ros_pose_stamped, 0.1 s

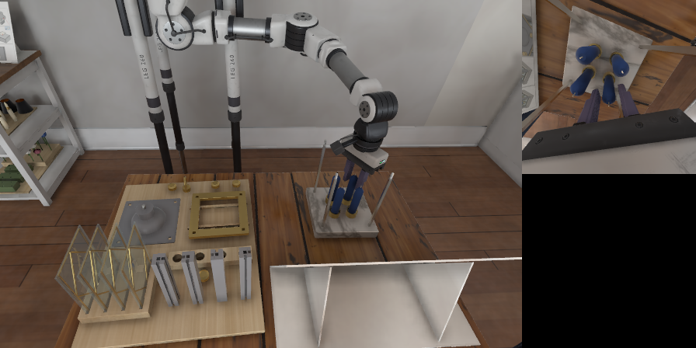R 622 478 113, 0 0 -100, -86 -50 0, 33. Base. Camera 1172 167 646, -74 8 -67, 8 100 3
pose: {position: {x: 0.6217, y: 0.4781, z: 0.1128}, orientation: {x: -0.867, y: 0.498, z: -0.001, w: 0.001}}
gripper: {position: 0.0327}
base: {forward: 0.0000, left: 0.0000, turn_left: 0.000}

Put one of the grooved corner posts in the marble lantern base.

pose: {position: {x: 0.6218, y: 0.4782, z: 0.1194}, orientation: {x: -0.867, y: 0.498, z: -0.001, w: 0.001}}
base: {forward: 0.0000, left: 0.0002, turn_left: 0.000}
